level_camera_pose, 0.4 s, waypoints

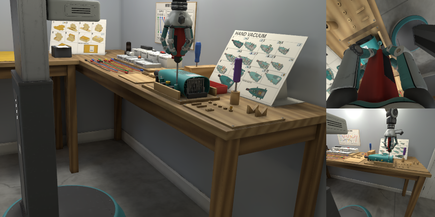R 59 135 1298, 0 100 0, -64 0 77, 38, tips 0 -29 145, 24 -13 146, 22 18 145, -9 22 144, -26 -6 145. Base. Camera 1179, 1 27 96, 100 -4 0
R515534574500600500436500577038t500500500i500500500m500500500r500500500l500500500 B500500500

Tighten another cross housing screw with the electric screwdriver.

R515534574501600500436501577024t499544465i454521455m459473464r515453456l555498449 B500501500
